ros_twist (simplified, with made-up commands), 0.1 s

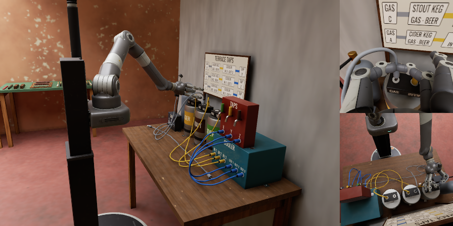R 762 335 348, 97 11 -24, 10 -99 -3, 0, tips 0 -10 157, 30 95 176, 0 7 160, -30 99 174. Base. Camera -150 -1258 696, 40 87 -28, 91 -41 2

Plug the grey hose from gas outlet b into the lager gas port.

twist: {linear: {x: 0.021, y: 0.010, z: -0.031}, angular: {x: 0.00, y: 0.00, z: 0.00}}
gripper: {position: 0.000}
thumb: {thumb_x: 0.000, thumb_y: 0.000, thumb_z: 0.000}
index: {index_x: 0.000, index_y: 0.000, index_z: 0.000}
middle: {middle_x: 0.000, middle_y: 0.000, middle_z: 0.000}
ring: {ring_x: 0.000, ring_y: 0.000, ring_z: 0.000}
cmd_vel: {linear: {x: 0.000, y: 0.000}, angular: {z: 0.00}}
